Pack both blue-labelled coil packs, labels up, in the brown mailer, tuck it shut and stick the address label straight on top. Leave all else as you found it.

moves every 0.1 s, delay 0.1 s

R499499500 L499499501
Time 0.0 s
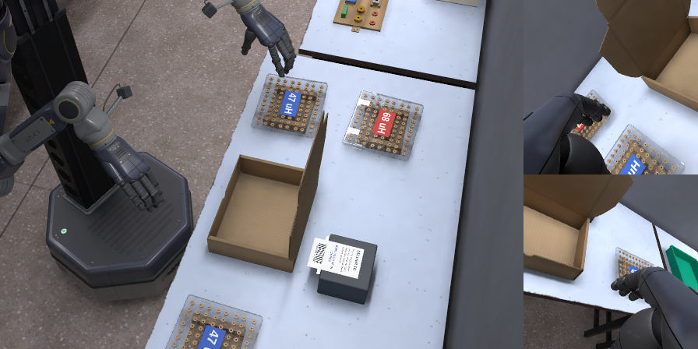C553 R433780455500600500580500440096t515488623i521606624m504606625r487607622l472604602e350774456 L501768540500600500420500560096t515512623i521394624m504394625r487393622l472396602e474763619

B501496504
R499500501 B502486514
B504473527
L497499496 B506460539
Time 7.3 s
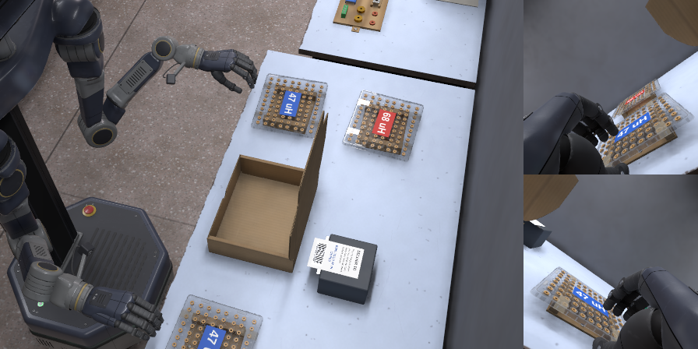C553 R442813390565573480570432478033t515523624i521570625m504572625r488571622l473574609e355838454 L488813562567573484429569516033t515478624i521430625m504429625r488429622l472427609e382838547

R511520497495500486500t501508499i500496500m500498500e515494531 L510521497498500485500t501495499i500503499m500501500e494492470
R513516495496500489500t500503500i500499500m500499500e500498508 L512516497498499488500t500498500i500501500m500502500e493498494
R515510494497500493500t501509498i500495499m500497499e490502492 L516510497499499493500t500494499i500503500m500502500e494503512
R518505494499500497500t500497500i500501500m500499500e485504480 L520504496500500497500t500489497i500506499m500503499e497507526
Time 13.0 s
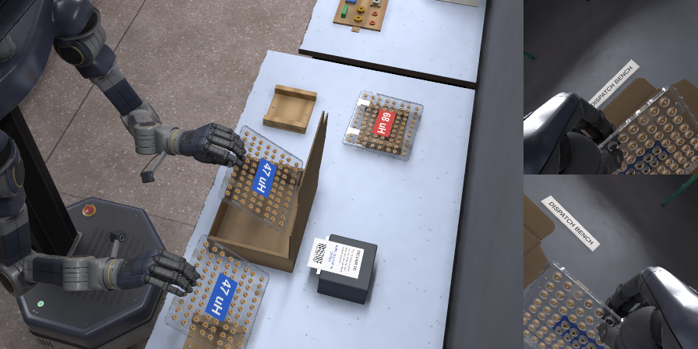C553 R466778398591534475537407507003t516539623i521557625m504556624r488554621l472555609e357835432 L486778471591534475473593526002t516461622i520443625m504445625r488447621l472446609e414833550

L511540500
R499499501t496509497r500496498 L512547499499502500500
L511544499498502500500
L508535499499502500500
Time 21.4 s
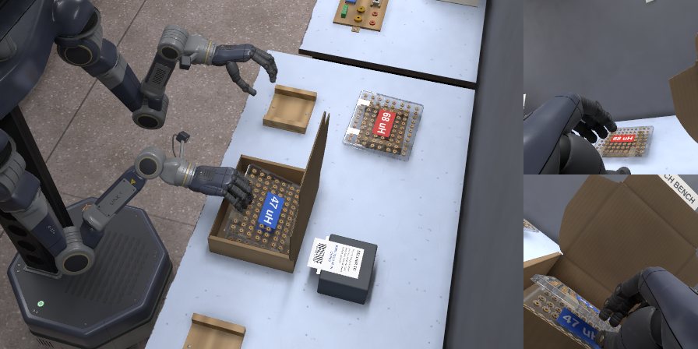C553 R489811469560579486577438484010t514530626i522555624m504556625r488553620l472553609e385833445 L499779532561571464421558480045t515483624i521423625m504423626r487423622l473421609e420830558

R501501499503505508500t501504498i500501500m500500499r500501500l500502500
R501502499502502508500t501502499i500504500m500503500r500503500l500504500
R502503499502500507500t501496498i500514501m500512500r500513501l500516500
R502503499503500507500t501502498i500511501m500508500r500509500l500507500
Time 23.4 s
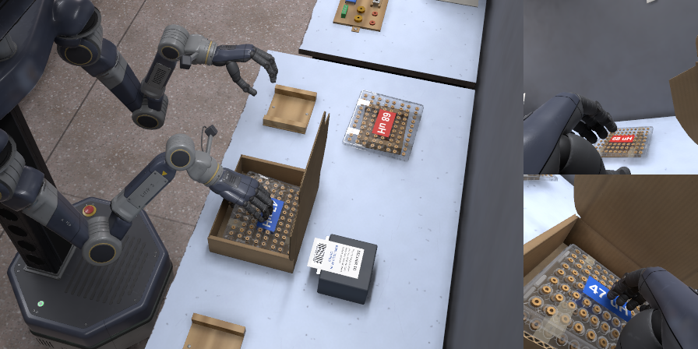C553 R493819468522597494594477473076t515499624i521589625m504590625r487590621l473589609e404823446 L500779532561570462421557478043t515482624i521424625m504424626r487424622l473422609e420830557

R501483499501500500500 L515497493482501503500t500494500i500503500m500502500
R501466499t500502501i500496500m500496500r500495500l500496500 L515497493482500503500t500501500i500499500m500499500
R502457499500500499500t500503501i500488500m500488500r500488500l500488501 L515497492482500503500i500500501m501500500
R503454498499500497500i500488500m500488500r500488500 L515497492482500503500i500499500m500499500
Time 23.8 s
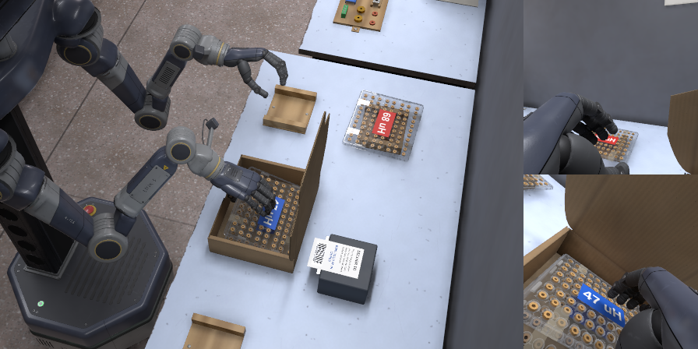C553 R495810468522597494593477473077t515497624i521589625m504589625r487589621l473587610e408820446 L507777528557560444418546465038t515479624i521426625m504425625r487425622l473423609e422829556

R506451496498500494500t500501500i500488500m500488500r500488500l499494499 L515497492482500503500m500501500
R509450494497500491500t500505500i500501500m500501500r500496500l499501499 L515498492481501503500
R510450493496500488500t500513500i500498499m500500499r500498500l500500499 L515498492481500503500
R511450492496500487500t500506500i500497500m500497500r500498500l500498500e515479493 L515498492482500503500
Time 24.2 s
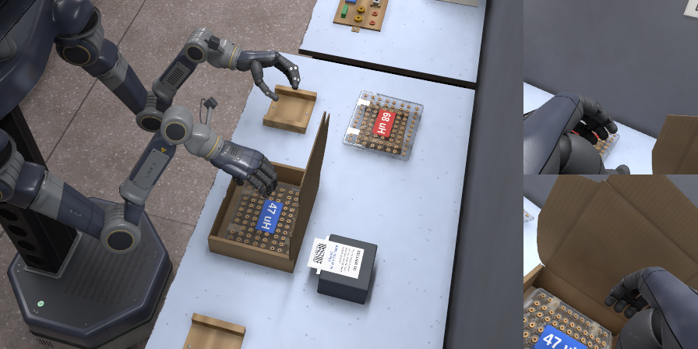C553 R498788466532594491590466474063t515501625i521579626m504579625r487577622l472579609e418810447 L514776524554545429416530455040t515481624i521426625m504426625r487425622l473423609e423829554

R511449492497500487500t500511500m500495500 L514497492482500503500
R511450492497500488500i500500501m500499500 L515497491482500503500
R511450493496500488500t500509500i500497500m500499500 L515498491482501503500
R511450492496500487500t500503500i500499500m500499500 L515498492482501504500
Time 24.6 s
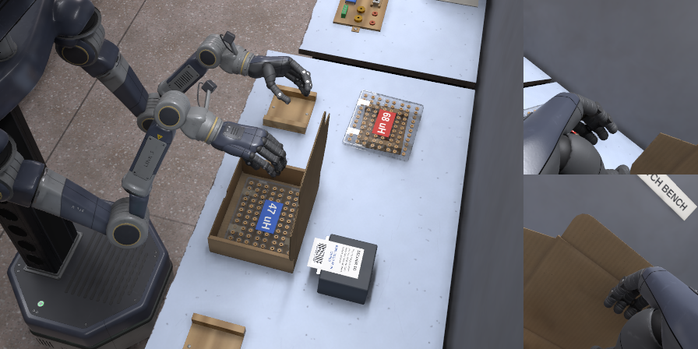C553 R505766462549586486583449476048t515513625i521576626m504576625r488575622l472577610e424800445 L521775519552526418414512450040t515481624i521426625m504426625r487425622l473423609e424828551

R511449493497500487500m501500500 L514498491482500504500
R510453493497500488500t500508499i500496499m500498500 L513498491483500503500
R505471496498500492500t500504500i500501500m500499500 L508499495489500501500
R501490498t500506499i500498500m500498500
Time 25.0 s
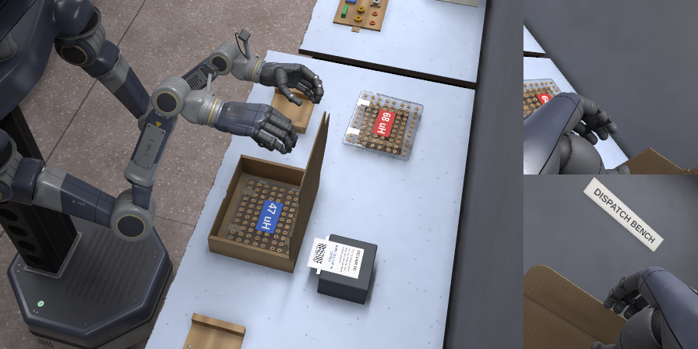C553 R510745459564575482572434479039t515519624i521572625m504575625r488575622l472577610e429790444 L528774516550507414414495450040t515481624i521426625m504426625r487425622l473423609e425827548

Rt500499500i500502500m500500501
Rm500501500
hold
hold
R513503495
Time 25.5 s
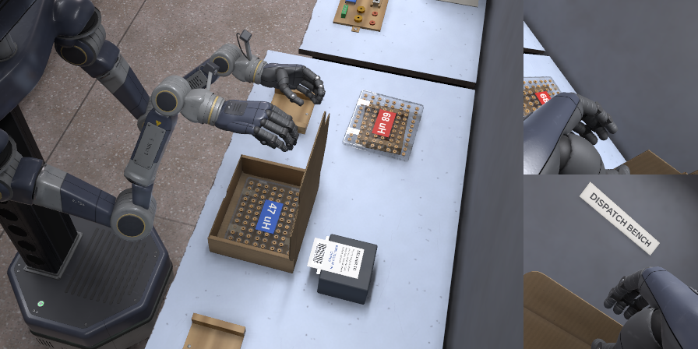C553 R510744459564574482571433479040t515520624i521574625m504575625r488575622l472577610e429790444 L528774516550506414414494450040t515481624i521426625m504426625r487425622l473423609e425827548

R527506491t500504500i500497500m500496500r500496500l500497500
R529508491t500507500i500493500m500492500r500495500l500493500 L499499499
R523510493500500499500t500506499i500498500m500499500r500495500l500495500
R515514495499500497500t500501500i500498500m500498500l500499500
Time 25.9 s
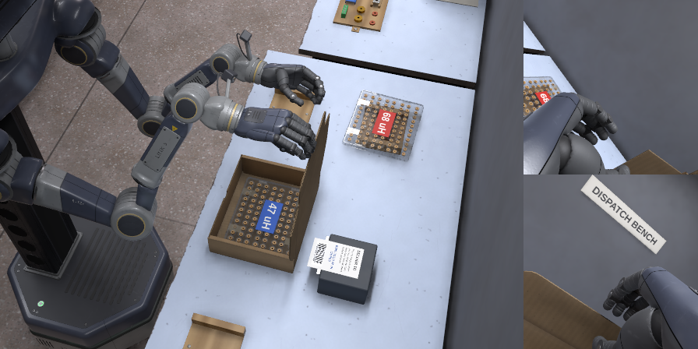C553 R521747456564575482572433479030t515524624i521570625m504570625r488571622l472572610e430788443 L528774516550506414414494449040t515481624i521426625m504426625r487425622l473423609e425827547

R507516497499500497500t500503500i500496500m500495500r500495500l500495500
R502512499499500497500t499502501i500496500m500495500r500495500
R500505500499500497500i500496500m500495500r500495500l500495500
R498501500499500497500t500504500i500496500m500495500r500495500l500494500
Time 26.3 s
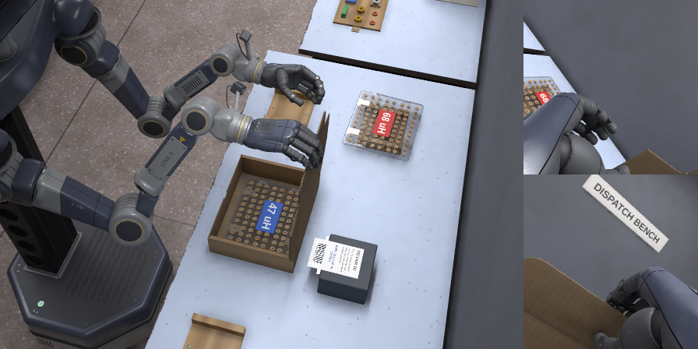C553 R525753455567571481569430480024t515527624i521566625m504566625r488565622l472567610e428793442 L528773516550506414414494450040t515481624i521426625m504426625r487425622l473423609e425827547

R497500500500500497500t500505500i500496500m500495500r500495500l500494500
R498500500500500497500t500505500i500496500m500495500r500495500e498503496
R498501500499500497500t500500499i500496500m500495500r500495500l501500499
R498501500499500497500t500500499i500496500m500495500r500495500
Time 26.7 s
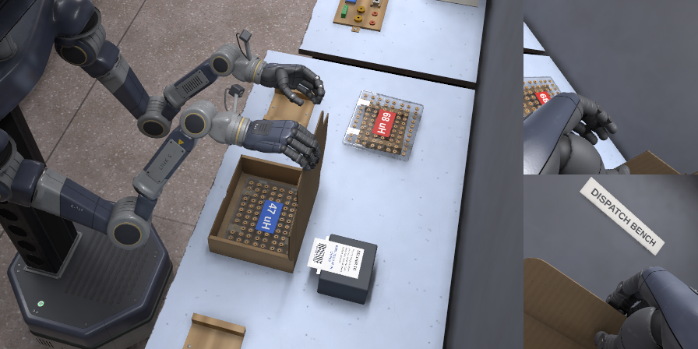C553 R524753455570568480566427481017t515529625i521562625m504560625r488559622l472564610e427795441 L528773516550506414414494450040t515481624i521426625m504426625r487425622l473423609e425827547

R498501500i500495500m500495500r500495500
R498500500500500497500i500495500m500495500r500495500
R497500500499501496500i500495500m500495500r500495500
R495501501498501493500t501506499i500498499m500499499r500497500l500500501
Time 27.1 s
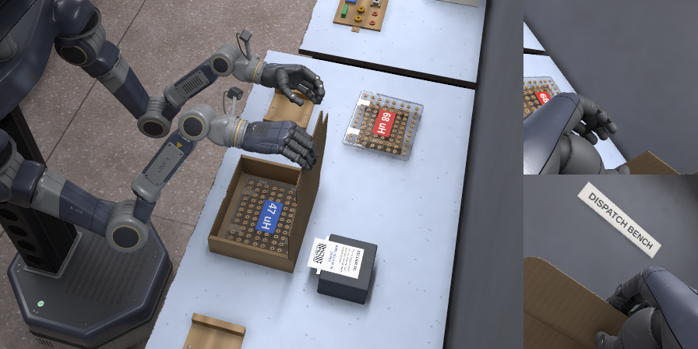C553 R524753455573565479562424482012t515528624i521557626m504554626r487553622l472565609e425797441 L528773516550506414414494450040t515481624i521426625m504426625r487425622l473423609e425827547

R493502501497500489500t501515496i499494497m500498498r500498499l500500501
R492504501496500486500t502523493i499490496m500497498r501497498l500499500
R491504502495500484500t502522493i499490496m500497498r501495498l501497499
R491505502495500483500t502521493i499489496m500497498r501496498l501496499
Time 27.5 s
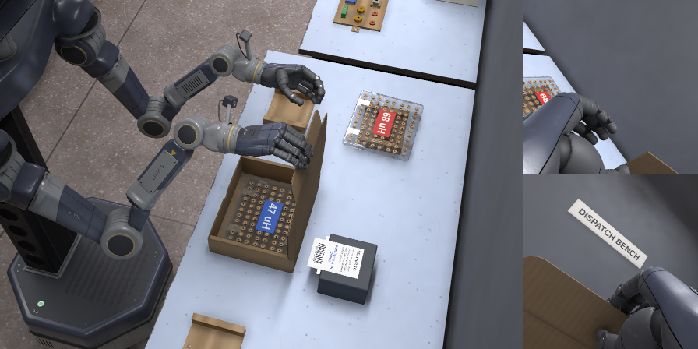C553 R522754456583551476549414486007t515532624i521556625m504551624r488553622l472565610e421804440 L528773516550506414414494450040t515481624i521426625m504426625r487425622l473423609e425827547

R491507502495500483500t502521493m500496498l501497499
R491508502496500485500
R493509501497500487500
R495511500498501490500t503521493i500490497m501495499
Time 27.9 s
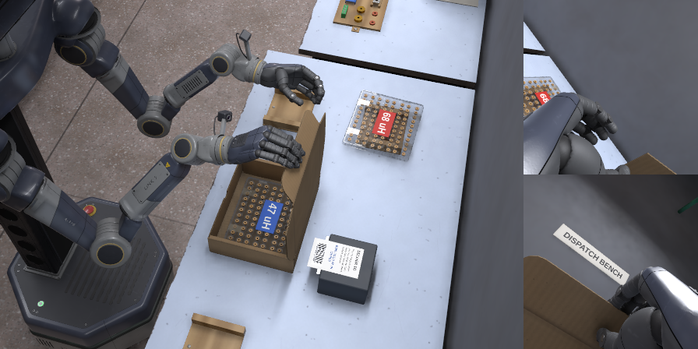C553 R518755457592529474528404492005t515533624i520554624m504551624r488553622l473564609e413815440 L528773516550506414414494450040t515481624i521426625m504426625r487425622l473423609e425827547

R496512500498501493500
R496511501499500496500m501494497r500495498l500499500
R497511501t502517494i500490497m500492496
R499513500t502515494m500490495r501494497
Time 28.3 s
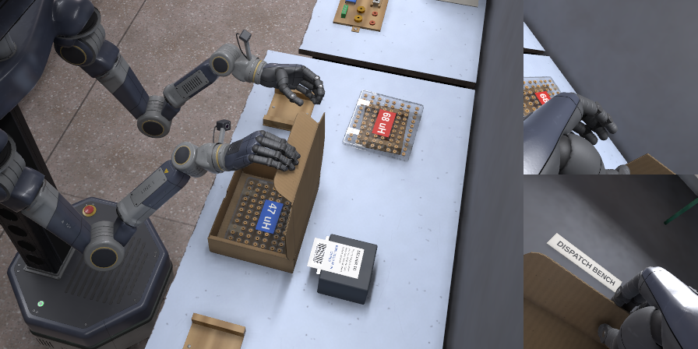C553 R516758458594521473520402494000t515538623i521553624m505552625r487554622l473562609e408820440 L528773516550506414414494450040t515481624i521426625m504426625r487425622l473423609e425827547

R501514499
R503516499
R504518498501500500500
R505518498500500498500
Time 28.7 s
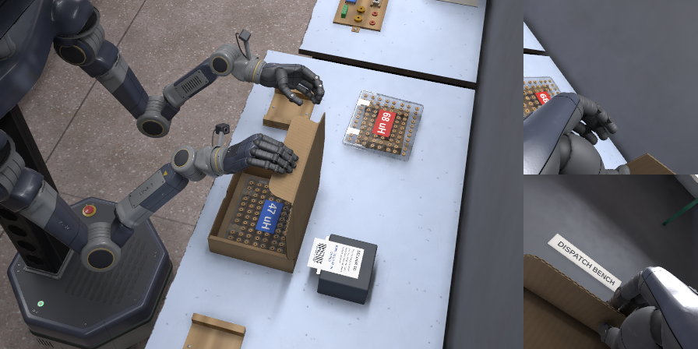C553 R515761458594519473519402495000t515540622i522552625m503552625r488553621l473562609e405821441 L527773516550506414414494450040t515481624i521426625m504426625r487425622l473423609e425827547

R506516498500501497500t501510497i499492497m501492496r500497499
R504513498t500504499i499498499m501497499r500499500
R502510499501500500500t500501499i500501500m500501500r500502500l500501500
R501507499t500499500i500502500m500501500r500503500l500503500
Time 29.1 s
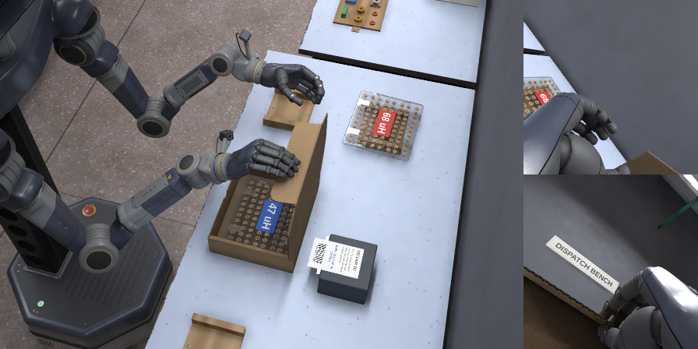C553 R516764458595514472514401496001t515538623i521554625m503554626r487553621l473562609e404822440 L528773516550506414414494449040t515481624i521426625m504426625r487425622l473423609e425827547

R499504499t500497500i500502500m500501499r500503499l500504500
R489501496506498500500t500495500i500502499m500501499r500503499l500505500
R477499493512496499500t500486501i500513499m500511499r500512500l500512500
R470498489515496498500t500483501i500519498m500519498r500518500l500513500
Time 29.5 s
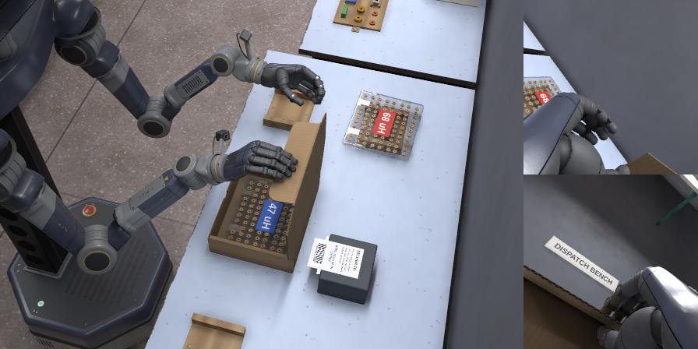C553 R513765458596515476513401491010t515535623i522559626m503560626r487559621l473567609e402824440 L528774516550506414414494449040t515481624i521426625m504426625r487425622l473423609e425827547

R470497486517496497500t500487501i499517499m501519497r500517499
R476498484518495498500i499507500m502511498r501513498l500502500
R484500483518495500500i499500501m501500501r501506499
R490502480518495501500i500497501r500498501
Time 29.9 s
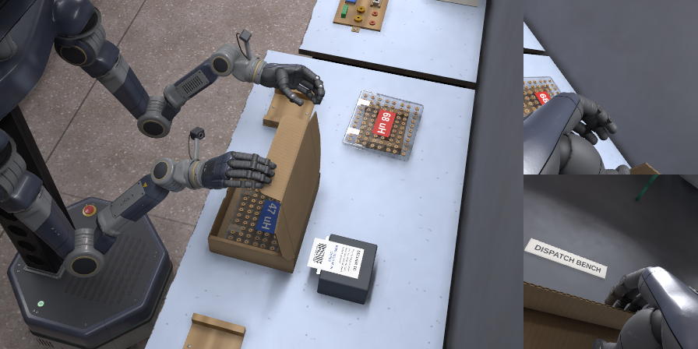C553 R503764453597517485512405470043t515520624i521577625m504579624r487578621l473579609e394829441 L528773516550506414414494450040t515481624i521426625m504426625r487425622l473423609e425827547

R494503478518495501500m500496501r500495501l499497501
R497504478519495501500i500499500r499493501
R498505478519495502500r499493500e498500493
R497505477518495502500m500498500
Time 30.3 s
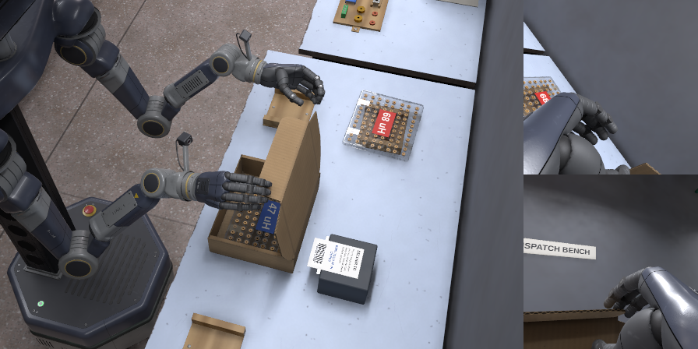C553 R500766444598521501518419444041t515519624i521574625m505577625r488576622l473576610e391830441 L528773516550506414414494450040t515481624i521426625m504426625r487425622l473423609e425827547

R497505476518495503500m499496500r500499500l500501500
R499507477519495503500r500501500
R500508477519496503500m498493499
R500509476519495504500m498491498
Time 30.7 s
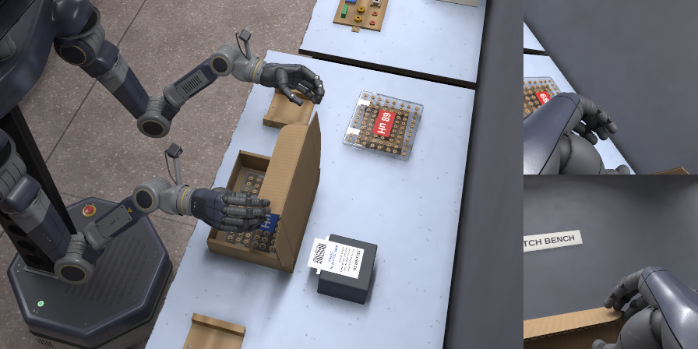C553 R499766435597521514525437426043t515519624i521574625m506580626r487574622l473577610e390830437 L527773516550506414414494450040t515481624i521426625m504426625r487425622l473423609e425827547

R500510476519495504500m498490498
R500511477519495504500m498489498
R500510478519495503500m498493498
R497503478519495502500m500502500
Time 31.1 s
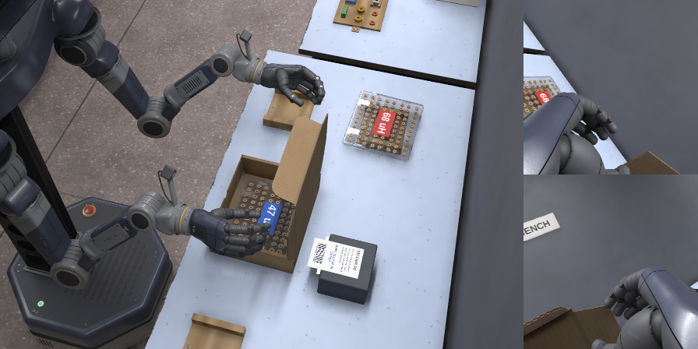C553 R499770425594520528533461414038t515519624i521574625m504570625r487575622l473577610e389830434 L528774515550506414414494450040t515481624i521426625m504426625r487425622l473423609e425827547

R496503479519495502500m500504501 L498498501500500500500
R497504479518495502500
R498505479518495502500m500502501e499496486
R498504479518494502500
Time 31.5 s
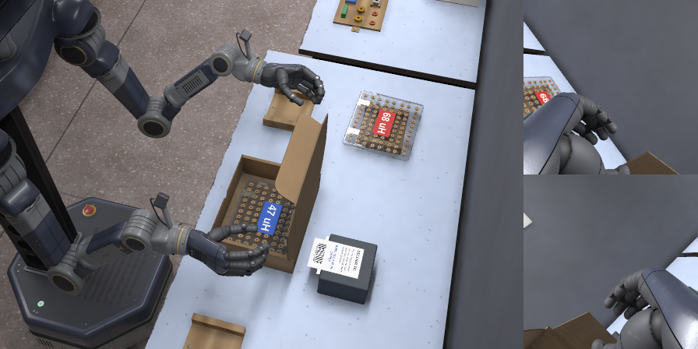C553 R498772416591513540541488410039t515520624i521574625m504574625r487575622l473577610e389829430 L528773516550506414414494450040t515481624i521426625m504426625r487425622l473423609e425827547

R497504481517495502500
R497502489510497501500
R498500497
hold
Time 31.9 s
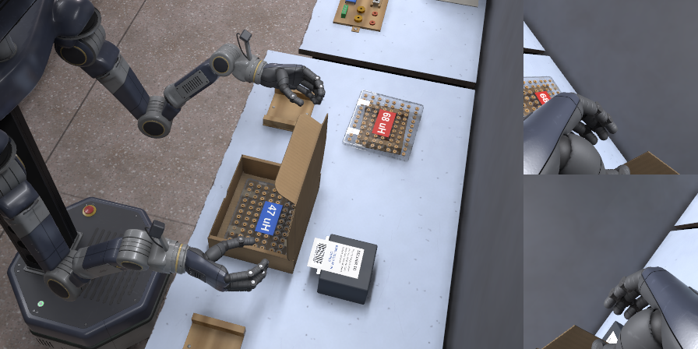C553 R497773410588506547547506412040t515520624i521574625m504574626r487575622l473577610e389827426 L528773516550506414414494450040t515481624i521426625m504426625r487425622l473423609e426827547

hold
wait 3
R500499502
hold
hold
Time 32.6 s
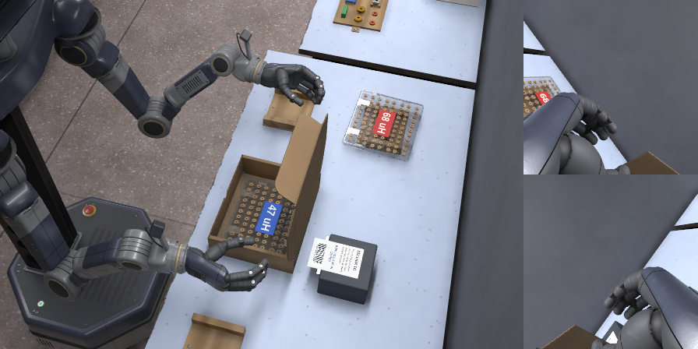C553 R497773410588506547546506412040t515520624i521574625m504574626r487575622l473577610e389827426 L528773516550506414414494450040t515481624i521426625m504426625r487425622l473423609e425827547

hold
R514500501500498497500 L511500491499503498500
R528500502499496495500t500504501i500496500m500495500r500496500l500498500 L523500482499505496500t500497500i500504500m500504500r500505500l500503500
R530501507499496496500t500510501i500495500m500494500r500495500l500490500 L523500478499504495500t500490500i500510500m500505500l500510500
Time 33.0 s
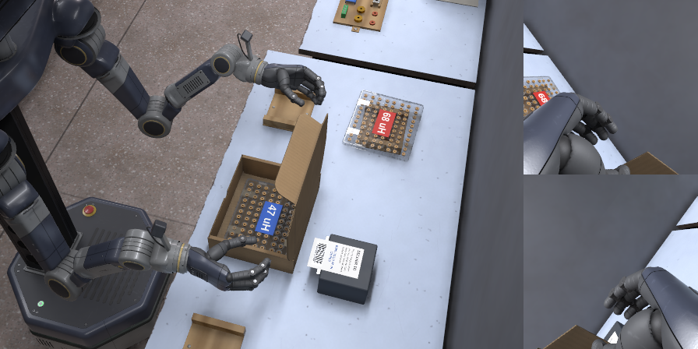C553 R498773410588506547547506412040t515520624i521574625m504574626r487575622l473577610e390826425 L528773515550506413414494450040t515481624i521426625m504426625r487425622l473423609e427827547

R523500512499497497500t500504500i500495500m500494500r500495500 L515500478499503496500m500505500r500506500
R514498517499500498500t500506500i500495500m500494500r500495500l500497499 L504499478499501498500t500497500i500505500m500505500r500506500l500504500
R508498521500502499500t500506500i500495500m500494500r500495500l500494499 L496498478499498499500t500498500i500505500m500505500r500506500l500505500e498500492
R504499519500503499500t500505500i500495500m500494500r500495500 L493499481500497500500t500498500i500504500m500505500r500506500l500505500
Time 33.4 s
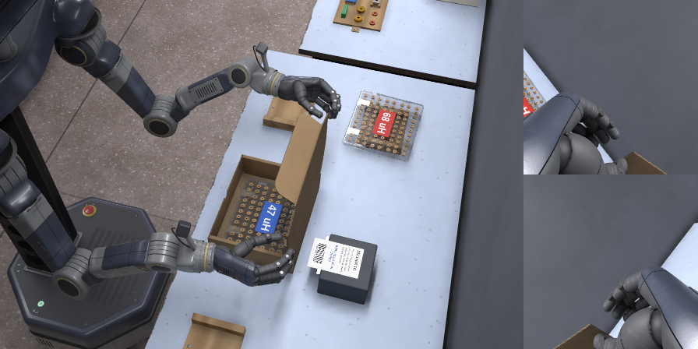C553 R510774414586502552552502414028t515526625i521569625m504568626r487570622l473568610e395824426 L537774505544502410410499456025t515472624i521434625m504431625r487431622l473432609e430824545

R502500514500503500500t500505500i500495500m500494500r500495500 L494500485500497500500i500505500m500505500r500506500l500505500
R500500508500504500500t500506500i500495500m500494500r500495500l500496500 L496499491500497500500t500497500i500505500m500505500r500506500l500506500
R498499503500504500500i500495500m500494500r500495500l500496500 L497499497500496500500t500497500i500505500m500505500r500501500l500506500
R497499502500504500500t500506500i500494500m500494500r500495500l500501500 L497499501500496500500t500497500i500505500m500505500l500506500
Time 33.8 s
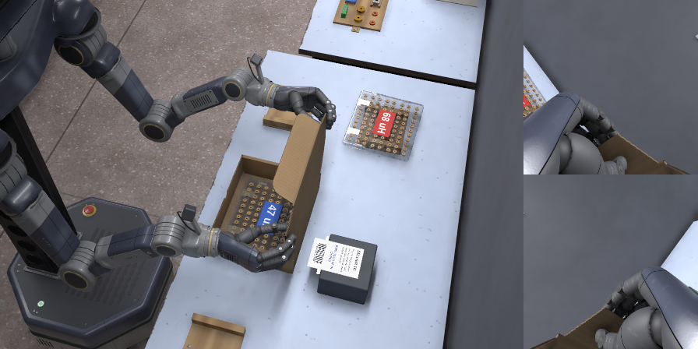C553 R512773421588501547547501412013t515533625i521562626m504560626r487563622l473563609e396825431 L535773497549501413413499451016t515470624i521440625m504438625r487439622l472438610e428824541

R498499502500504500500t500501499i500494500m500494499r500500499 L496499500500496500500t500496500i500505500m500505500l500500499
R498499502500504500500t500500499i500494500m500498499r500501499 L496499500500496500500t500496500i500506500m500505500
R498499502500504500500t501508498i500498499m501498499r501498499 L497499499500496500500t500501500i500501500m500505500
R498499503500504500500t501515496i500496497m501497498r501499500 L497500499500496500500m500505500
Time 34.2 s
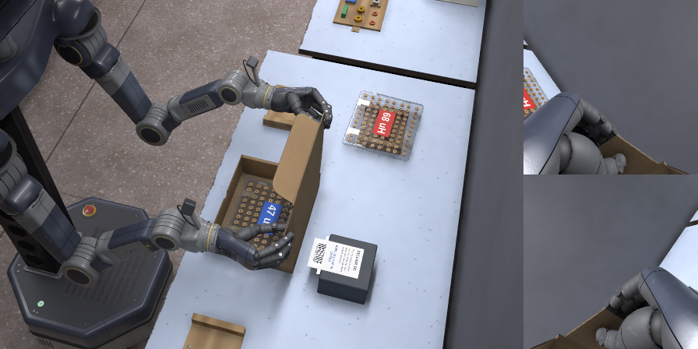C553 R512773422591501542542501409008t515534625i521558626m503555626r487561622l473564609e397826434 L534773498554502416416499446009t515467624i521444626m504444625r487438622l472440609e427825539

R497499503500504500500t502520494i500493497m501496498 L496500499500496500500t500494499i499507498m500501499r500502499
R495499504500506500500i499492497m500495497r500498499 L494500499500494500500t501488497i499510497m500501498
R494500505500510500500t502515495r500497499 L492500498500491500500t501484495i499511496m500502497r500503499
R493500507500513500500m500494497 L491500498500488500500m500503498r500501500
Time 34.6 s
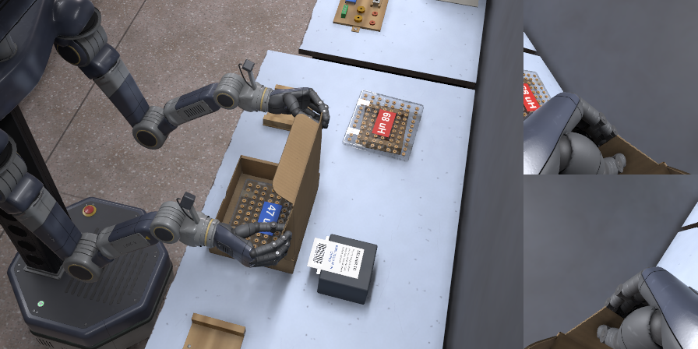C553 R511773422594502535535501406004t515537624i521557625m504556626r488562622l473564609e397827438 L533773498560501420420499440006t515466624i521444626m504446625r487439621l472439609e424826536

R493500508500515500500 L490500497500485500500t501487496
R494500510500517500500 L489500496500483500500r500501500
R494500511500518500500 L489500494500482500500r500502499
R495500512500517500500 L489500493501483500500
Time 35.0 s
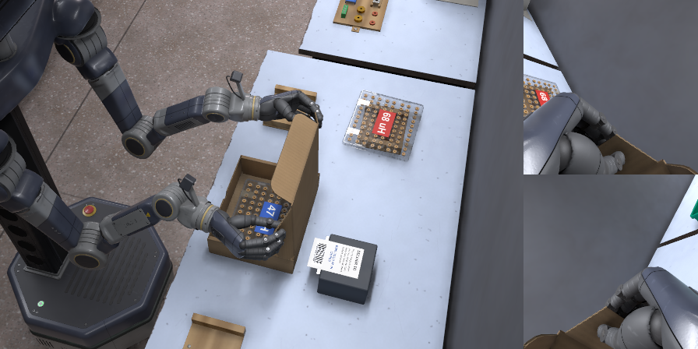C553 R508774424599502514514501401003t515538624i520556625m504556626r488561622l473564609e398828447 L530774498575501434434499425004t515464624i521445626m504445625r487440622l472439609e418826527

R495499512500514500500 L489500492501485500500
R496499512500508500500 L490499492500491500500
R496499512500502500500 L491499491
R496500513500498501500t501510497i500494498m501493497r500497499 L490500492500502500500t500492497m501504498
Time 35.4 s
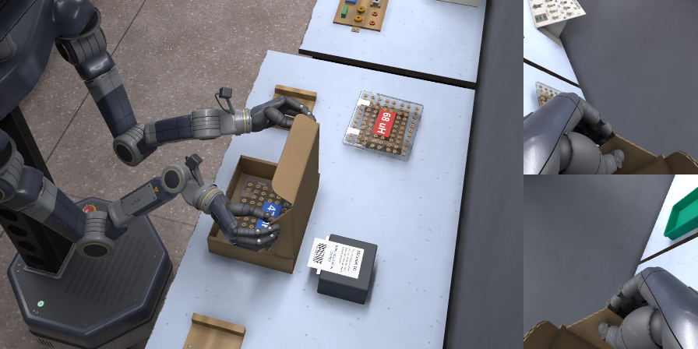C553 R506774428600502494494501400000t515541624i520556625m504556626r488560621l473564609e400826452 L526774496587502451451500413001t516462623i521447625m504445625r487441621l472439609e414825521

R494501514501496501500 L488501492501504501500m501505498
R492502515501495503500 L486502493501504503500
R489503515501495504500m500492497 L483504494501505504500m500505498
R486506514501495504500r500501501 L481506496501505504500
